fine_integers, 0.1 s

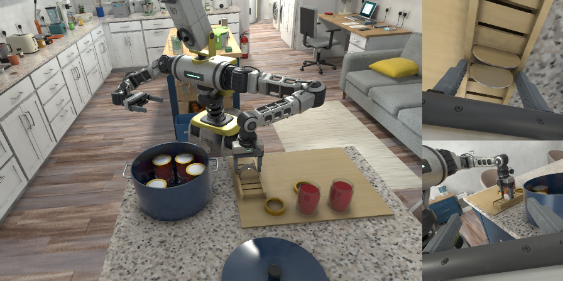R 298 -91 1130, -16 99 0, 99 16 1, 104. L 276 396 965, 0 0 -100, 68 -74 0, 77. Base. Camera 1036 888 1664, -64 -56 -53, -63 78 -7
29776,-9087,112986,-10802,-12890,-10955,10394,27597,39625,96502,-29222,-11406,25,7692,0,0,0

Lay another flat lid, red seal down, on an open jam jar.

29785,-9070,112970,-10800,-12889,-10956,10394,27613,39616,96392,-29232,-11412,-7,7692,0,1,1
